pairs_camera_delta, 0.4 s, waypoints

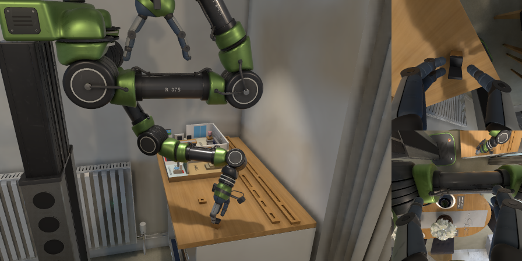R -94 -187 722, -1 93 37, 97 -8 21, 126, tips 0 -75 146, 12 74 147, -12 74 147. L 83 329 1140, -16 88 44, -49 32 -81, 40, tips 0 28 145, 12 -28 147, -12 -28 147. Base. Camera 1636, 1 -93 -37

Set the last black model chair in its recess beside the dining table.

R: position x=+0 y=+0 z=+0 rotation rx=+0.0 ry=+0.0 rz=-0.1 | L: position x=-1 y=+22 z=+9 rotation rx=+0.3 ry=+0.1 rz=-0.3 grip=-15 thumb thumb_x=+0 thumb_y=-8 thumb_z=+0 index index_x=+0 index_y=+8 index_z=+0 middle middle_x=+0 middle_y=+8 middle_z=+0 | base forward=+0 left=+1 turn_left=+0.0
